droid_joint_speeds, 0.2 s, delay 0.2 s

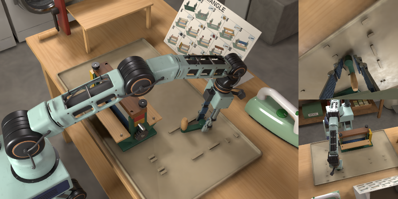R joints 12 68 0 41 1 86 6, 634 -120 36, -25 8 -97, -31 -95 0, 42. Torso joints 368. Base. Camera -9 -695 1112, 37 55 -75, 83 -56 0

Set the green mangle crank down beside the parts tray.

[0.01, 0.01, 0.00, -0.02, 0.01, 0.01, 0.03, 0.98, 0.000, 0.000, 0.000, 0.00]
